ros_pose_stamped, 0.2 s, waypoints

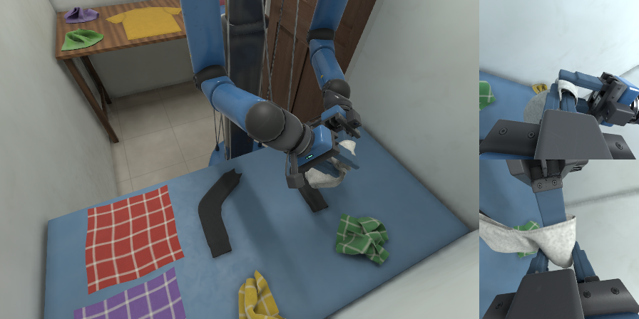R 528 -35 1020, 40 75 -52, 31 42 85, 41. L 507 -15 1021, 86 -51 -6, -37 -70 61, 6. Base. Camera 718 -380 1444, -55 25 -79, 39 92 2
right_pose: {position: {x: 0.5284, y: -0.0350, z: 1.0199}, orientation: {x: 0.243, y: 0.838, z: 0.478, w: 0.100}}
right_gripper: {position: 0.0414}
left_pose: {position: {x: 0.5066, y: -0.0152, z: 1.0212}, orientation: {x: 0.728, y: 0.046, z: 0.565, w: 0.385}}
left_gripper: {position: 0.0064}
base: {forward: 0.0000, left: 0.0000, turn_left: 0.000}

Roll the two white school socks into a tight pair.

right_pose: {position: {x: 0.5275, y: -0.0350, z: 1.0197}, orientation: {x: 0.242, y: 0.840, z: 0.475, w: 0.101}}
right_gripper: {position: 0.0384}
left_pose: {position: {x: 0.5069, y: -0.0150, z: 1.0219}, orientation: {x: 0.727, y: 0.047, z: 0.566, w: 0.385}}
left_gripper: {position: 0.0004}
base: {forward: 0.0000, left: -0.0001, turn_left: -0.001}
